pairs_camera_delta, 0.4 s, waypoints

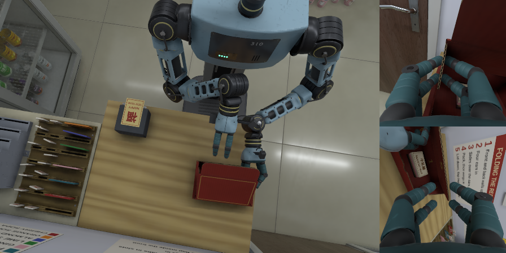R 105 77 825, -9 89 45, -22 42 -88, 22, tips 18 -19 131, 19 19 131, -19 19 131, -19 -19 131. L 232 210 927, -1 100 -3, -99 -1 -14, 0, tips 18 8 130, 19 -6 130, -19 -11 131, -19 3 129. Base. Camera 1919, 0 -22 -98

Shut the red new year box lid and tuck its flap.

R: position x=-3 y=+41 z=+7 rotation rx=-0.1 ry=-7.3 rz=-2.9 grip=-1 index index_x=+0 index_y=+0 index_z=+0 middle middle_x=+0 middle_y=+0 middle_z=+0 ring ring_x=+0 ring_y=+0 ring_z=+0 | L: position x=+1 y=+3 z=+2 rotation rx=+0.7 ry=-0.4 rz=-0.5 grip=+1 thumb thumb_x=+0 thumb_y=-10 thumb_z=-4 index index_x=+0 index_y=+12 index_z=-6 middle middle_x=+1 middle_y=+12 middle_z=-5 ring ring_x=+1 ring_y=-13 ring_z=-7 | base forward=+1 left=+0 turn_left=+0.0
